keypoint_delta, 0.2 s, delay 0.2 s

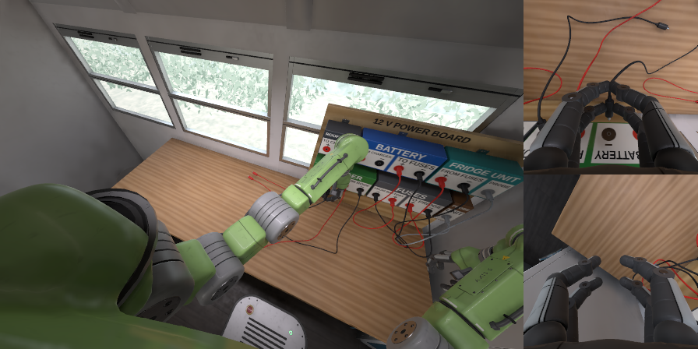R 536 601 113, 0 100 0, -28 0 96, 26, tips 19 -21 147, 18 21 147, -18 21 147, -18 -21 146. L 262 606 406, 1 100 2, -92 0 40, 0, tips 19 3 146, 18 -6 147, -18 -13 145, -18 9 145. Base. Camera 822, 0 76 65, 100 0 0

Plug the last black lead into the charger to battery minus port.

R500500499501500496499500505i500500500m500500500r500500500 L501500503500500502500500502t500461466i500553446m500552455r500450453 B500500500
